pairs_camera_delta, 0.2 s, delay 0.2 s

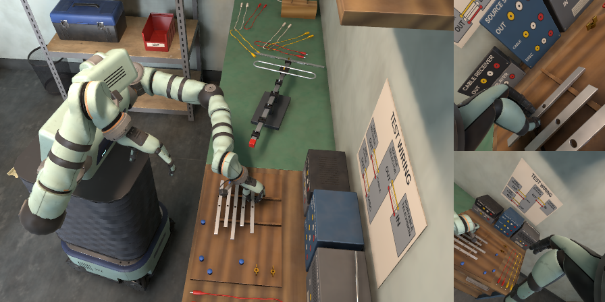R -170 29 874, 0 65 76, 95 23 -20, 81, tips 13 -10 103, 18 89 104, 3 90 105. L 90 167 1309, 0 65 76, -100 -6 6, 7, tips 13 -28 104, 16 -47 105, 4 -48 105. Base. Camera 1134, -1 -65 -76

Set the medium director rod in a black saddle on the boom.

R: position x=+0 y=+0 z=+0 thumb thumb_x=+0 thumb_y=+0 thumb_z=+0 index index_x=+0 index_y=+0 index_z=+0 | L: position x=+5 y=-67 z=+2 rotation rx=-0.4 ry=-5.4 rz=-7.1 grip=-7 thumb thumb_x=+2 thumb_y=-19 thumb_z=-8 index index_x=+0 index_y=+14 index_z=-6 middle middle_x=+0 middle_y=+6 middle_z=-3
